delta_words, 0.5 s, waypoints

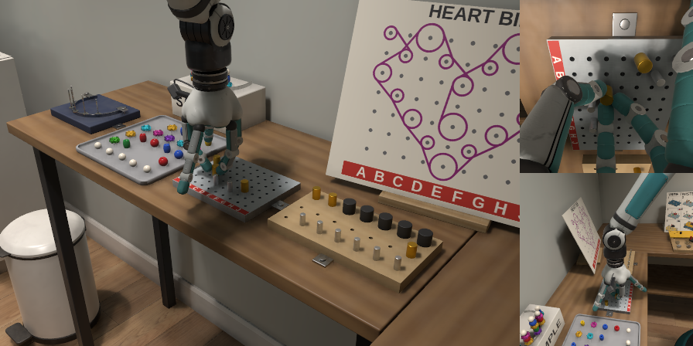R -84 438 856, 1 100 0, 99 -1 -11, 11, tips 0 -13 147, 104 -33 137, 8 11 147, -9 11 147, -105 -34 136. Base. Camera 1280, 0 47 88, 100 1 0

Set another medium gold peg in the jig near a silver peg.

R down 4 close 11t500503498i503499497m499496498r501498499l499500499 B500500500
